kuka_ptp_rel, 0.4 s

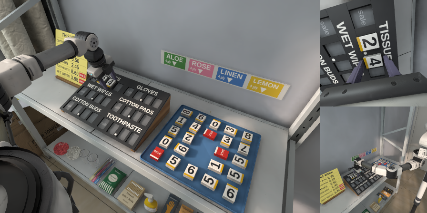R joints -78 91 91 74 87 72 -85, 777 394 100, 30 -3 -95, 95 -2 30, 54. Torso joints 576. Base. Camera 277 -149 567, 66 36 -66, 50 -87 2

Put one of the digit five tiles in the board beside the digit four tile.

PTP_REL {A1 -1.48, A2 0.41, A3 -2.43, A4 3.15, A5 0.52, A6 2.56, A7 -0.58}
SET_torso({t1 2.4})
